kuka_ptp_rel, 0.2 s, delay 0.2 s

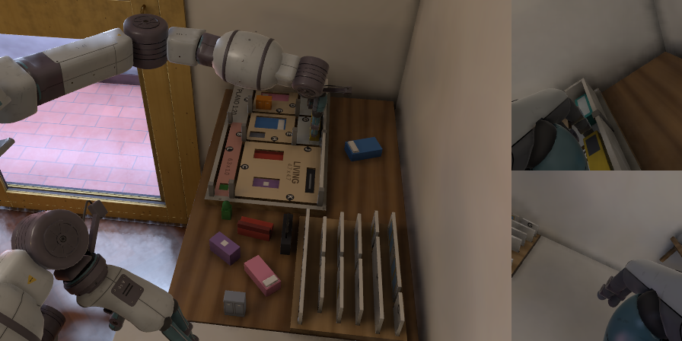R joints 123 43 -76 127 61 -98 81, 651 -74 250, 0 -1 -100, 100 -5 0, 119, tips 21 -14 152, 30 130 154, 6 130 155. L joints 105 71 -78 69 50 -91 102, 709 816 53, 2 -1 -100, 21 -98 1, 68, tips 22 2 154, 21 -115 155, 9 -56 78. Torso joints 362. Base. Camera 947 -425 1042, -23 68 -70, 95 33 0

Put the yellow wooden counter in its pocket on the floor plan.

L: PTP_REL {A1 0.73, A2 -0.13, A3 0.37, A4 0.02, A5 -0.10, A6 -1.36, A7 -0.83}
L: GRIP(73.4)
L: SET_thumb({thumb_x -0.1, thumb_y 4.5, thumb_z -0.8})
L: SET_index({index_x 0.3, index_y -5.7, index_z 0.0})
L: SET_middle({middle_x 0.0, middle_y 0.0, middle_z 1.1})
